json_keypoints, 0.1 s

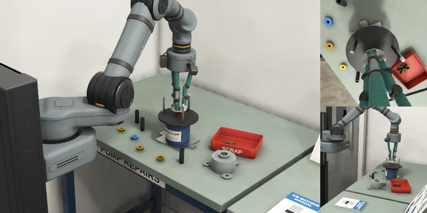R 585 11 145, 0 1 -100, 92 39 1, 19. Base. Camera -686 -1116 912, 66 63 -42, 70 -72 2
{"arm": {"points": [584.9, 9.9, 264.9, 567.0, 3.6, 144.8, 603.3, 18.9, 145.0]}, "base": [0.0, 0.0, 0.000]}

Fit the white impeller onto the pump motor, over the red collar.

{"arm": {"points": [586.5, 11.1, 262.9, 572.1, 6.2, 142.9, 600.3, 18.1, 142.9]}, "base": [0.0, 0.1, 0.000]}
